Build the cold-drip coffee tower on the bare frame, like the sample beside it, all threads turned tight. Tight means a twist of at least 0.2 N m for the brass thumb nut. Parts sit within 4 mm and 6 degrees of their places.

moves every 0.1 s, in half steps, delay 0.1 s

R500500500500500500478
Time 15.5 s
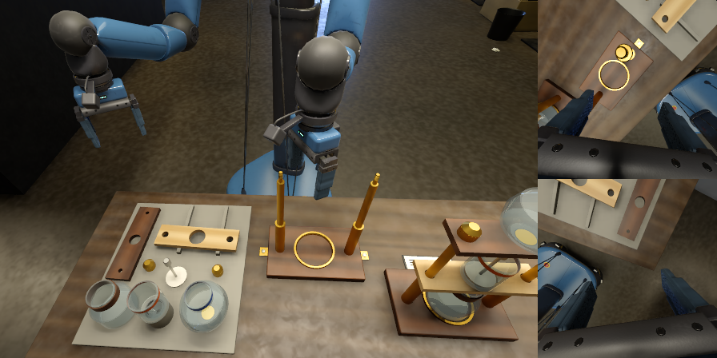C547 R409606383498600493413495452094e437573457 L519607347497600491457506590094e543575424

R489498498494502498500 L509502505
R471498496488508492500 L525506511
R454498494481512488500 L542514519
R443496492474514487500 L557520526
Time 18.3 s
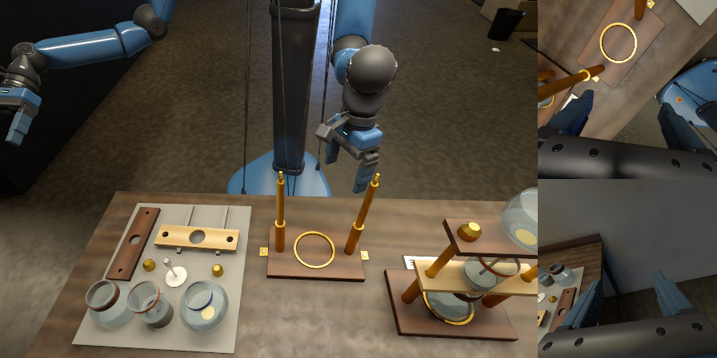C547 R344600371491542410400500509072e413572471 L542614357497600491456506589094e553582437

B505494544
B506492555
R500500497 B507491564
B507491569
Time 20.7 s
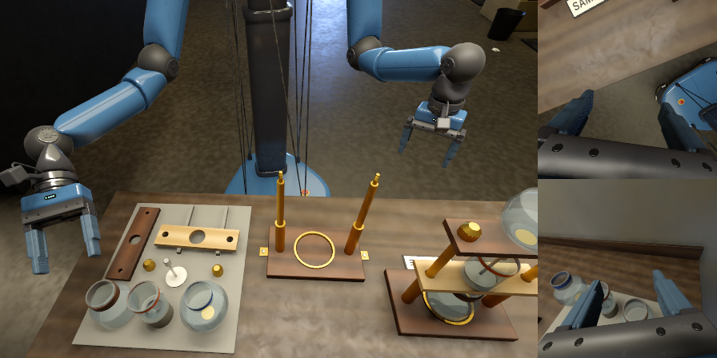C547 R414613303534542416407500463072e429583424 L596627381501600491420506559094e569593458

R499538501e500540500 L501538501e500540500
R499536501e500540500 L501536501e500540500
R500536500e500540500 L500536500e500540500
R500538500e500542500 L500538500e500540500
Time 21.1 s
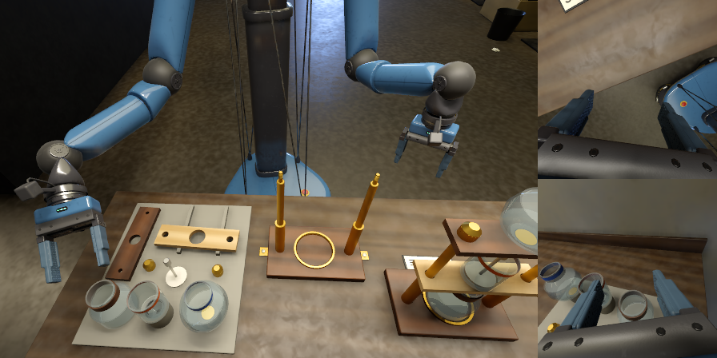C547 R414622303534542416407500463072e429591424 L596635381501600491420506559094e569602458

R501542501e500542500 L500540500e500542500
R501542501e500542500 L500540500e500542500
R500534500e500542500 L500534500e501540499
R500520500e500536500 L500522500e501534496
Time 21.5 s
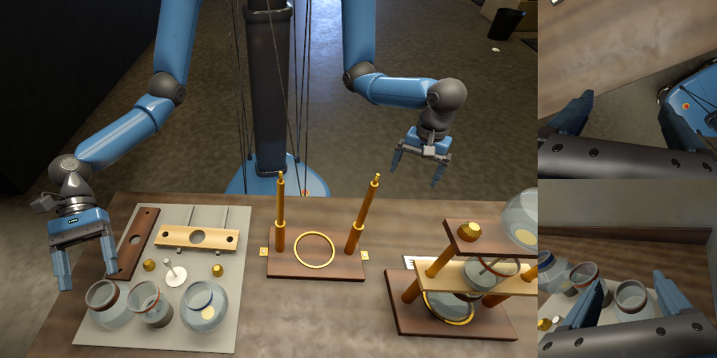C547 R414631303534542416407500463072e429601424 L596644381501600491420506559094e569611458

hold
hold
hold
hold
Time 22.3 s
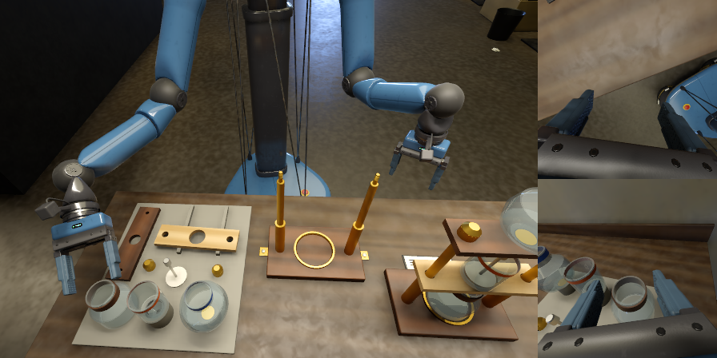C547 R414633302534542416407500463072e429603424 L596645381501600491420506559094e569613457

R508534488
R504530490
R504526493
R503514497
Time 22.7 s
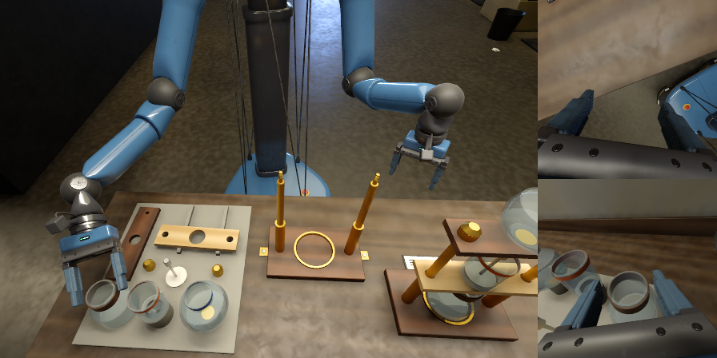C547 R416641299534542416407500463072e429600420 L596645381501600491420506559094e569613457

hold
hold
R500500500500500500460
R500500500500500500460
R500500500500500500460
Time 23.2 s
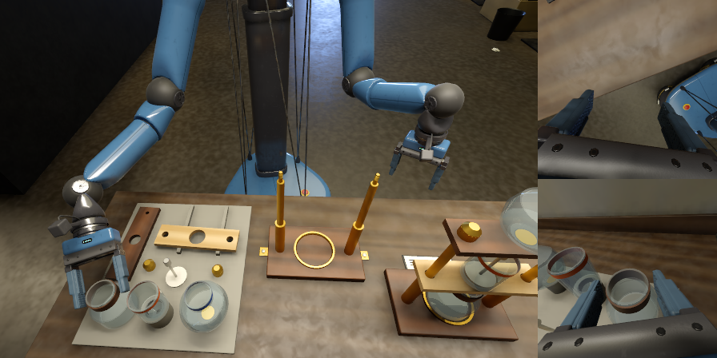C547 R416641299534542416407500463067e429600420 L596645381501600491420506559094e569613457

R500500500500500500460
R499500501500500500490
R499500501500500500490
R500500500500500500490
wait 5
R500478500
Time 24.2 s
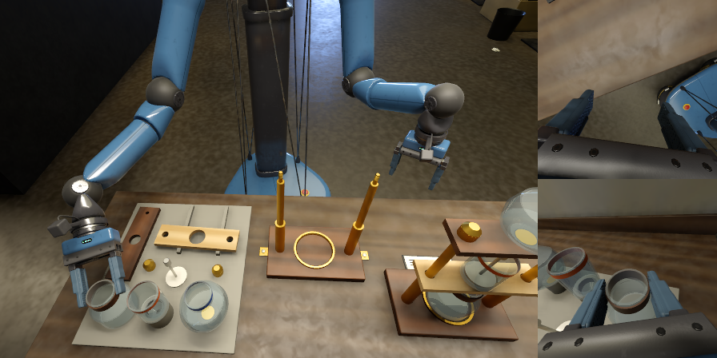C547 R416641299534542416407500463057e429600420 L596645381501600491420506559094e569613457

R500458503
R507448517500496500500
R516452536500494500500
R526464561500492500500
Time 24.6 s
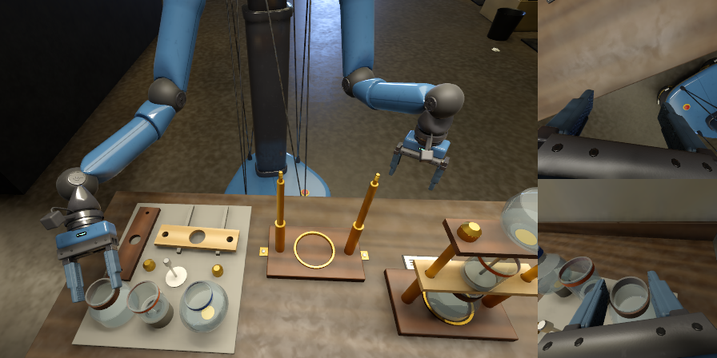C547 R417633302535543417408500461058e430603424 L596645381501600491420506559094e569613457

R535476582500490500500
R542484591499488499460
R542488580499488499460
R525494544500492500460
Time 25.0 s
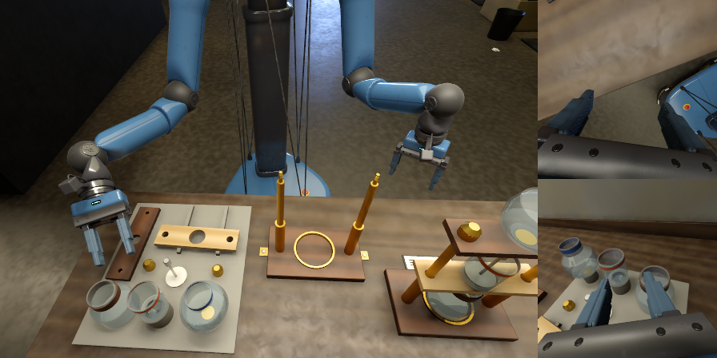C547 R425628319541542419411500455047e436612439 L596645381501600491420506559094e569613457

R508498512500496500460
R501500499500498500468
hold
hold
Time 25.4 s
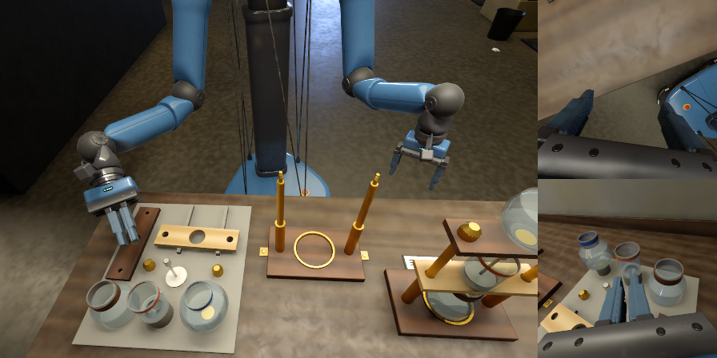C547 R427627322543543420412500453005e437612440 L596645381501600491420506559094e569613457

hold
R492502488500502500540
R483506471500504500540
R472510454500508500540
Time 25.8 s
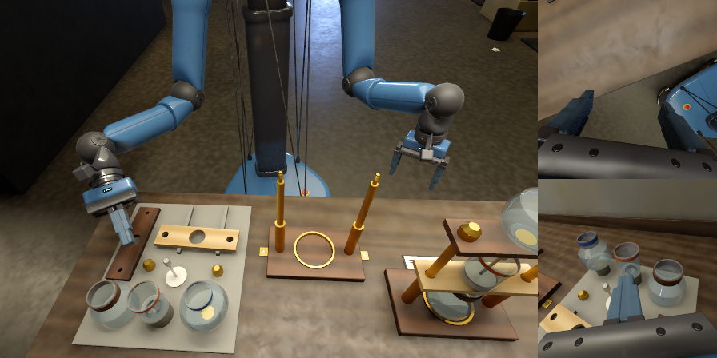C547 R426627320542543420411500454000e436611438 L596645381501600491420506559094e569613457

R465512443500510500540
R465512440500510500540
R467510444500508500540
R472508456500506500540
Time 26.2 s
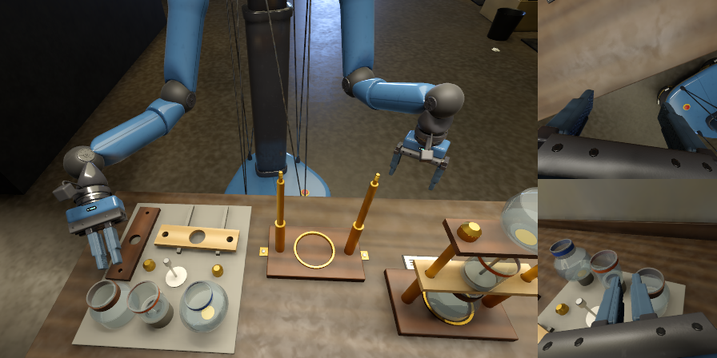C547 R419630310537542418409500459023e432607430 L596645381501600491420506559094e569613457

R480506471500506500535
R491502486
hold
hold
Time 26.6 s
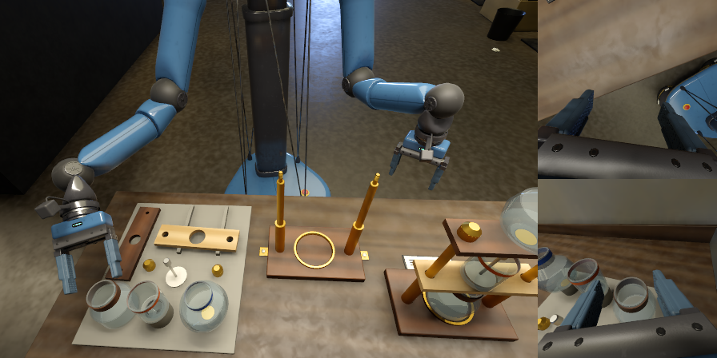C547 R415631303534542416407500462072e429603424 L596645381501600491420506559094e569613457

hold
hold
R501514496
R504528493
R505532488
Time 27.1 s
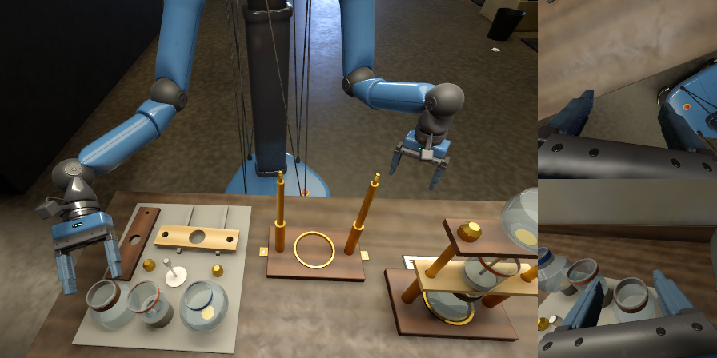C547 R415633302534542416407500462072e429602423 L596645381501600491420506559094e569613457

R505532488
R504530490
R504526493
R501514496
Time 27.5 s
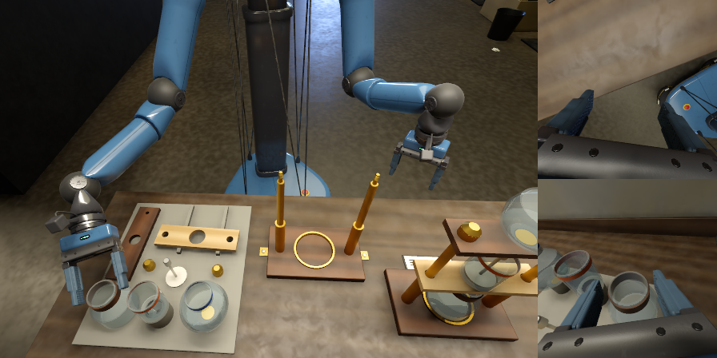C547 R416640300534542416407500462072e429600420 L596645381501600491420506559094e569613457

hold
hold
R500498500500502500460
R500498500500502500460
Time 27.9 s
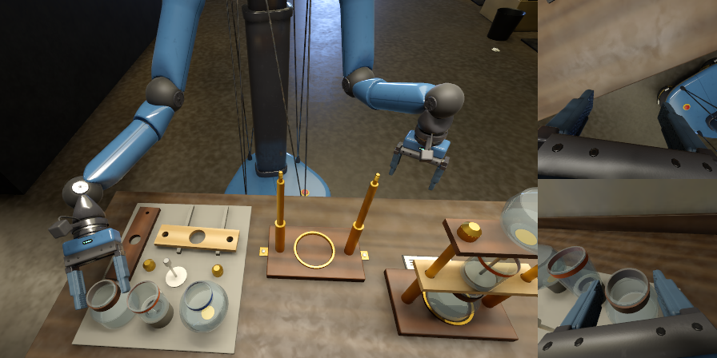C547 R416642299534542416407500462072e429600419 L596645381501600491420506559094e569613457

R500500500500500500460
hold
R499498501500500500460
R500500503500500500490
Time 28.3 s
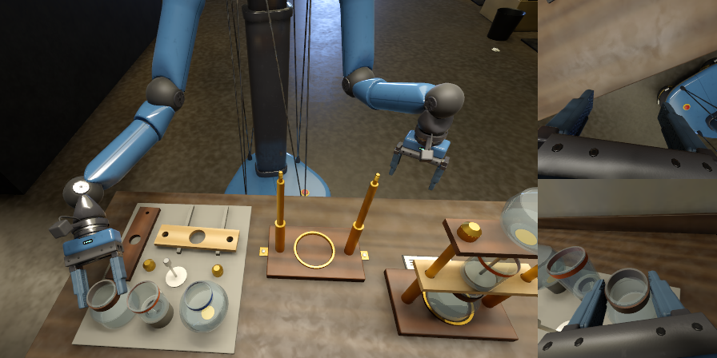C547 R416642299534542416407500463058e429600420 L596645381501600491420506559094e569613457

R500500500500500500490
R500500500500500500490
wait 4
R500480500
R503460503
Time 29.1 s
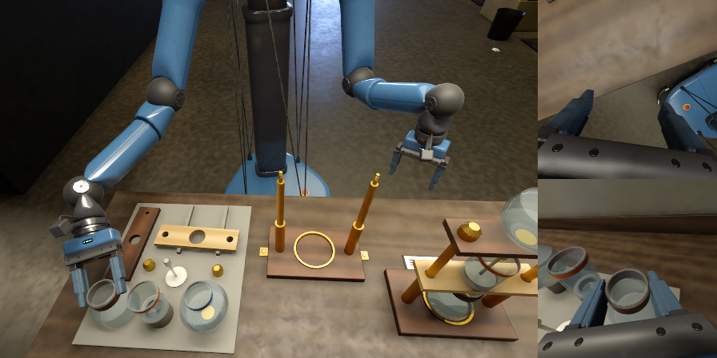C547 R416641299534542416407500463057e429600420 L596645381501600491420506559094e569613457

R508448515500498500500
R516450536500494500500
R526460561499490499500
R536474580499488499500
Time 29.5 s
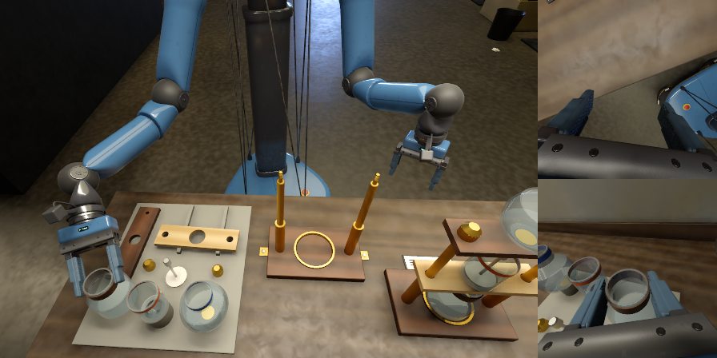C547 R419631305536543417408500460057e432606428 L596645381501600491420506559094e569613457

R542482591500486500500
R548484593500486500500
R559486587499486499500
R568488580499488499500
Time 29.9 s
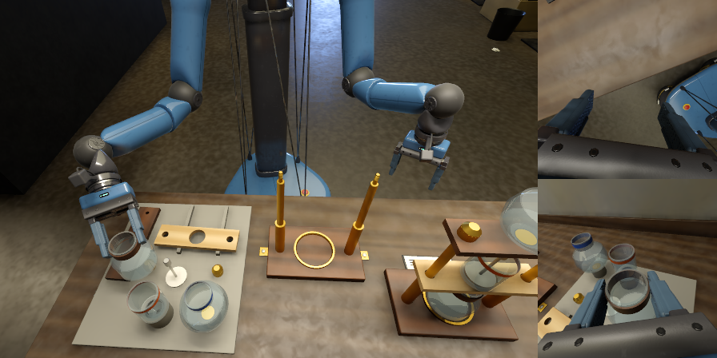C547 R428627324543543421412500452057e439614444 L596645381501600491420506559094e569613457

R579492570500490500500
R587496561500492500500
R592498550499494499500
R597500541499496499500
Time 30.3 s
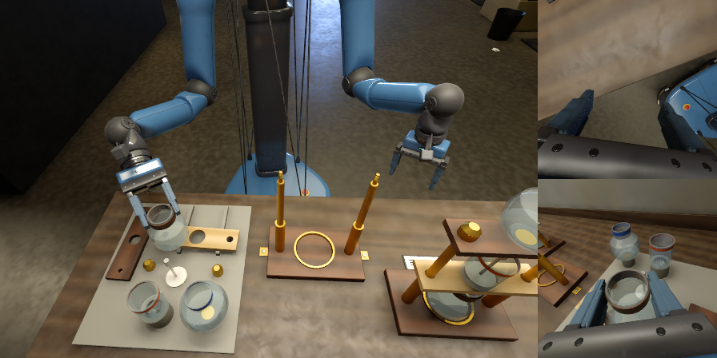C547 R446626339548543424416500446057e447618458 L596645381501600491420506559094e569613457

R598504534
R601504528
R601504525
R601506525
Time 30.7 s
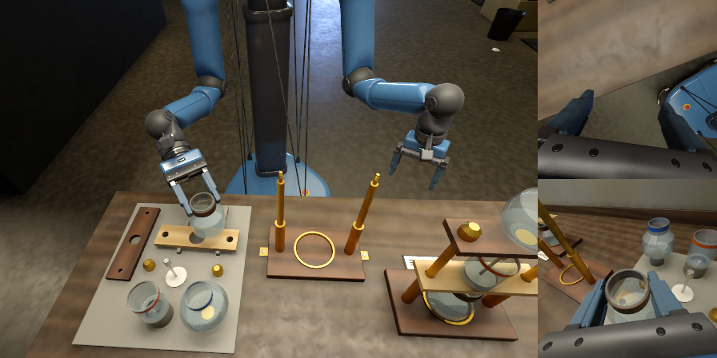C547 R468627346549543424416500446057e451619468 L596645381501600491420506559094e569613457

R601506522
R600506520500498500500
R601508515
R603510514
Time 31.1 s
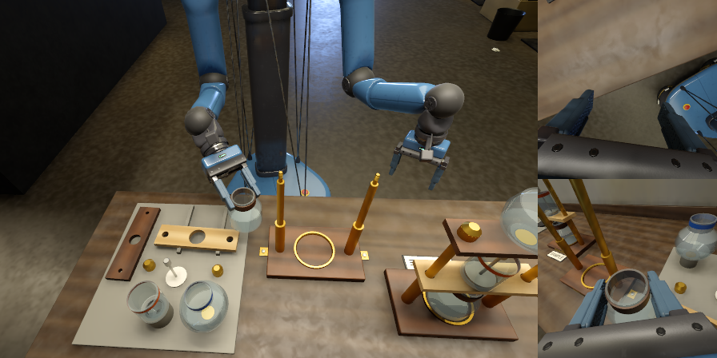C547 R491628350549543424416500445057e451619472 L596645381501600491420506559094e569613457

R601508510
R601508501500498500500
R595512480
R587514459500498500500
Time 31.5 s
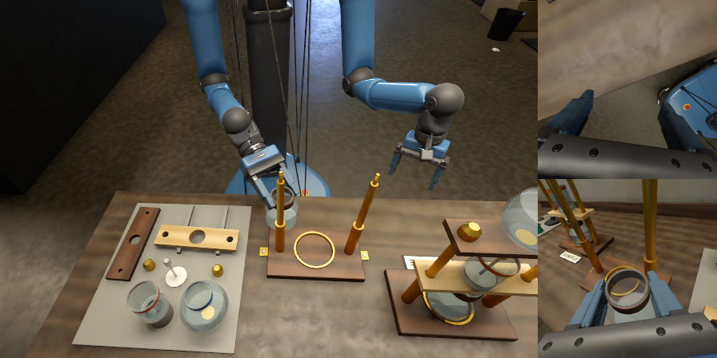C547 R513631351550543425417500445057e454619466 L596645381501600491420506559094e569613457

R567514439
R544512429
R523508438
R510506455
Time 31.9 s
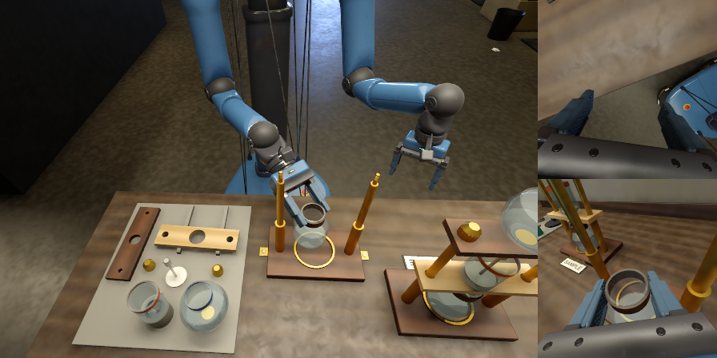C547 R527634338551542425417500444057e461616451 L596645381501600491420506559094e569613457

R501502477
R498498493
hold
hold
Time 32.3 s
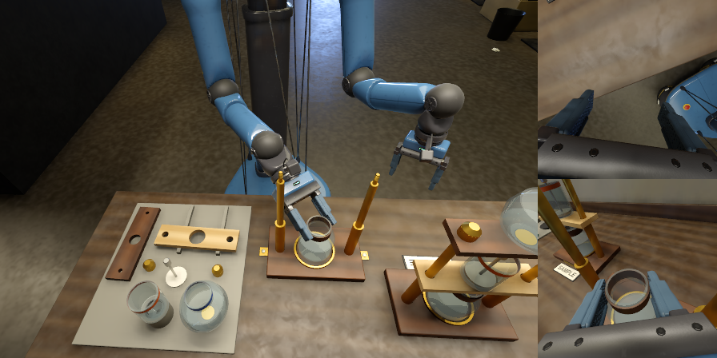C547 R527635333551543425417500444057e462615449 L596645381501600491420506559094e569613457

R500506500499500499500
R499514499
R497516500
R499514501
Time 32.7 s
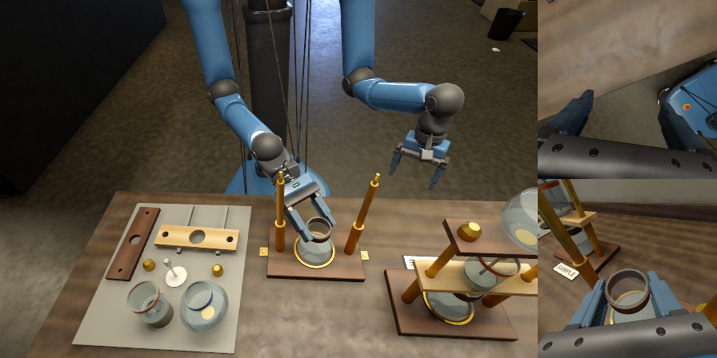C547 R527637333551542425417500444057e462616449 L596645381501600491420506559094e569613457

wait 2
R500500500
hold
R500500500500500500514
hold
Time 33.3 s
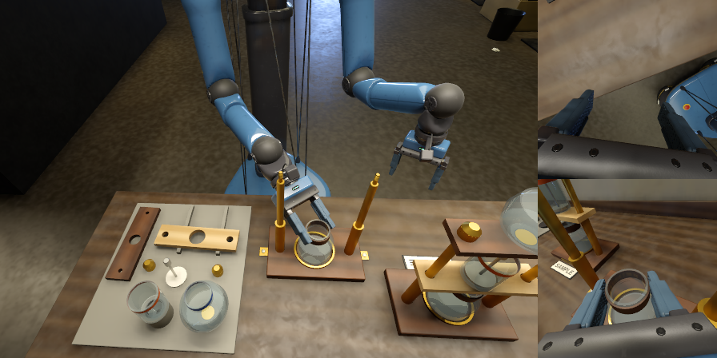C547 R527638333551542425417500444057e462616449 L596645381501600491420506559094e569613457

hold
hold
hold
hold
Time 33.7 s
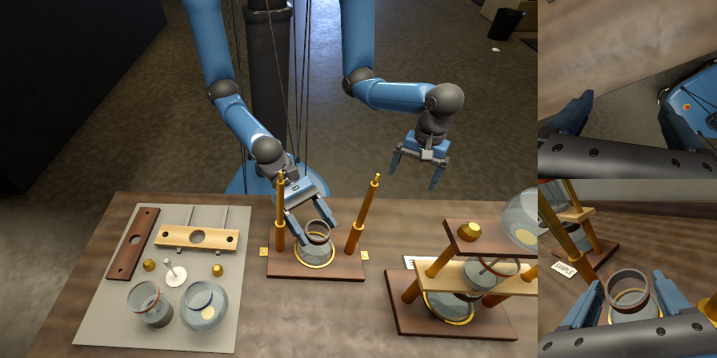C547 R527638333551542425417500444071e462616449 L596645381501600491420506559094e569613457

R497498503
R490494518
R481490534
R477484550
R478480561
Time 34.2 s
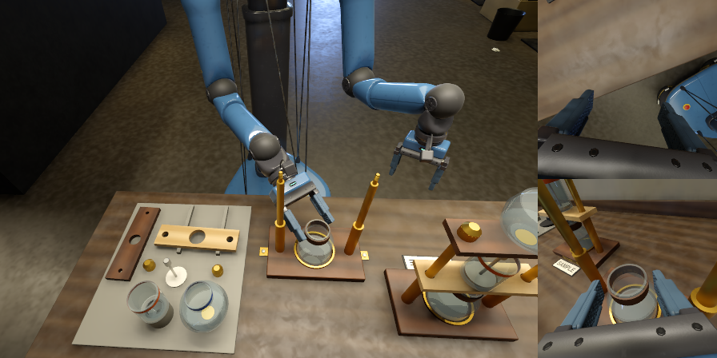C547 R525637337551542425417500444071e460617453 L596645381501600491420506559094e569613457

R478484558500496500500
R469492547501492501497
R445500529501486501500
R423508517503482503500
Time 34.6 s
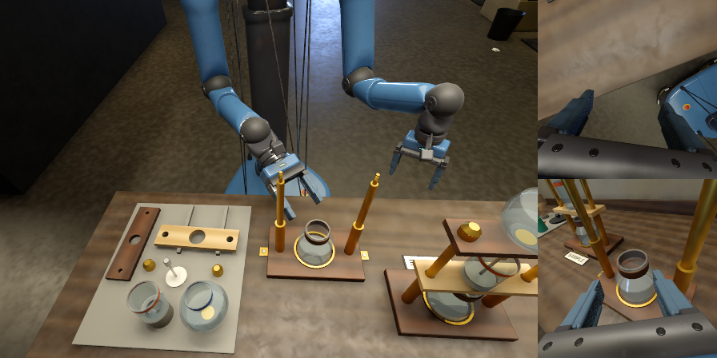C547 R518634350554543427420500441071e454619466 L596645381501600491420506559094e569613457

R410510508504478504500
R405512504504474504500
R405512501503472503500
R405514499504472504500
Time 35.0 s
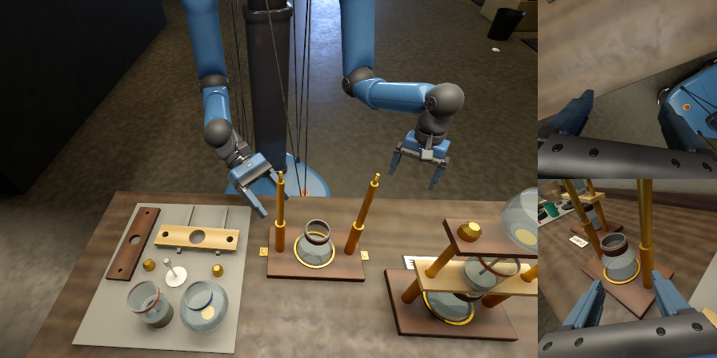C547 R498637352565546439431500427068e452619466 L596645381501600491420506559094e569613457

R405516493505470507500
R403516489505468507500
R403516486503468505500
R404516487503468505500
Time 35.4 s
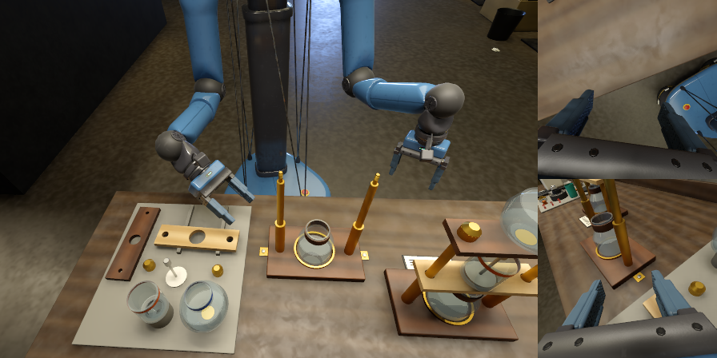C547 R480639351574549454447500415068e449618456 L596645381501600491420506559094e569613457

R403516489503470508500
R403516489503472508500
R403516489502474507500
R403516489502474507500
